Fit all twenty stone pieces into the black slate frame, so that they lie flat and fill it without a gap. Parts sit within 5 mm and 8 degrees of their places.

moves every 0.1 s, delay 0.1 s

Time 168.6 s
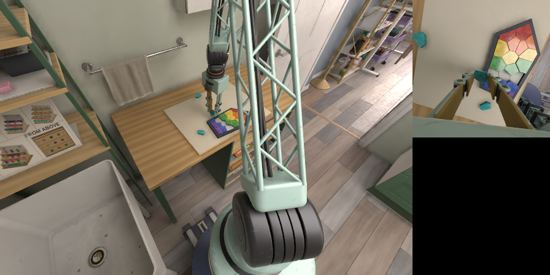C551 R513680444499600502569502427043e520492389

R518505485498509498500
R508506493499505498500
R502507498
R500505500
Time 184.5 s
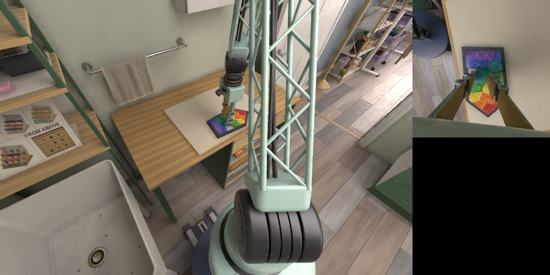C551 R532681428499600502462498592039e533486384

R503506494
R501506499
hold
hold
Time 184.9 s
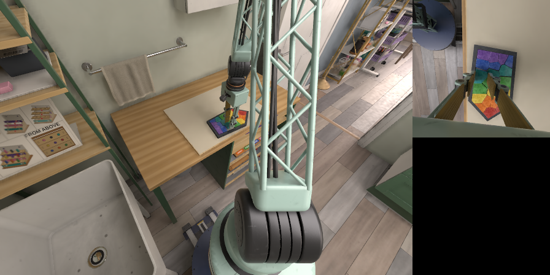C551 R534683424499600500451499587039e535487385

hold
hold
R500502500500499500500
R500503500
R500506500
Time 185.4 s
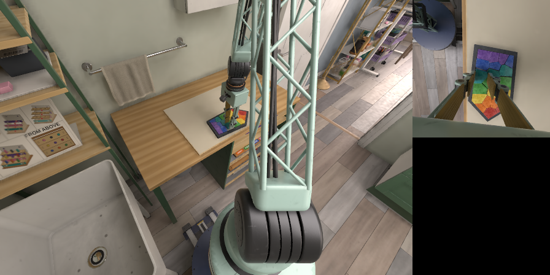C551 R535684424500600500451500587039e535487385

R500507500
R500506500
R500503500
R500502499
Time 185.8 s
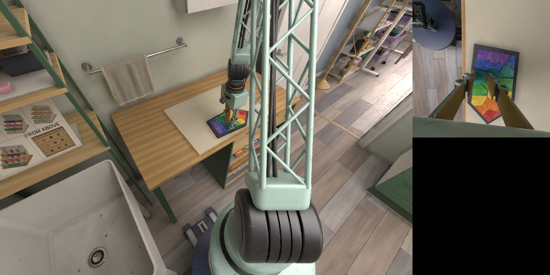C551 R535686424500600500451500587039e535489387

R500502499
hold
hold
R500500500500500500510
R500500500500500500506
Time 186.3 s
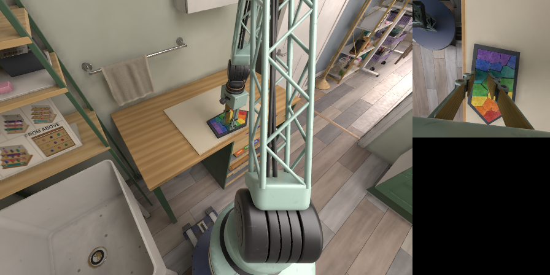C551 R535687424500600500451500587039e535490388

hold
hold
hold
hold
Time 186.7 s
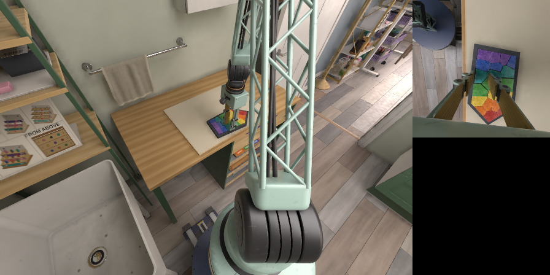C551 R535687424500600500451500587045e535490388

R500491500
R500482500500500500540
R500471499500500500540
R500466500500500500540
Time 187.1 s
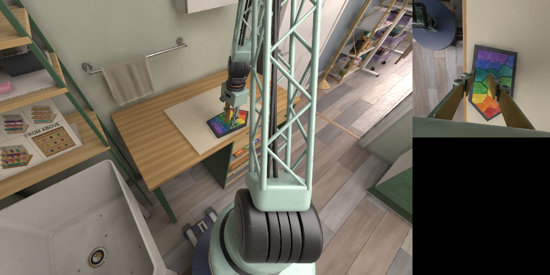C551 R535682424500600500451499587045e535487385

R501458500499500500540
R501454500499500500540
R501454499499500500540
R501456499499500500540
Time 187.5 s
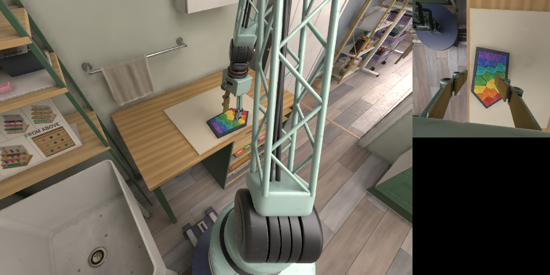C551 R535664423500600500451499587095e535476372

R501462500499500500540
R501470500499500500540
R501479500500500500540
R501486500500500500530
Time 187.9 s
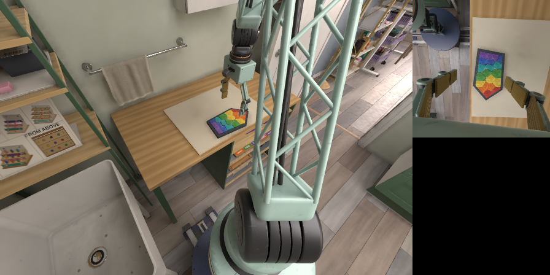C551 R535649423500600500451500587153e535467359

R500493500
hold
hold
hold
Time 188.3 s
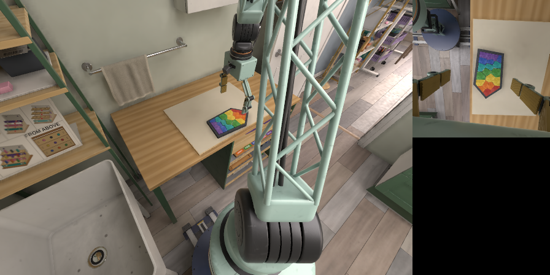C551 R535646423500600500451499587175e535465356

hold
hold
hold
hold
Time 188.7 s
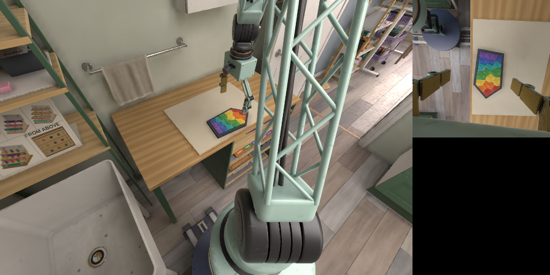C551 R535646423500600500451500587176e535465356

hold
hold
hold
hold
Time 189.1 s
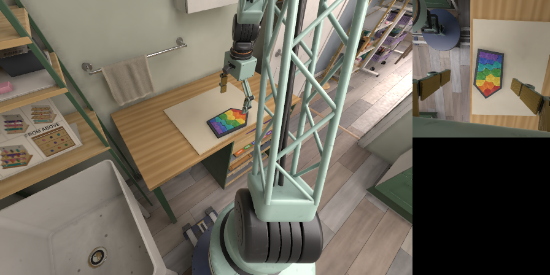C551 R535646423500600500451500587176e535465356

done
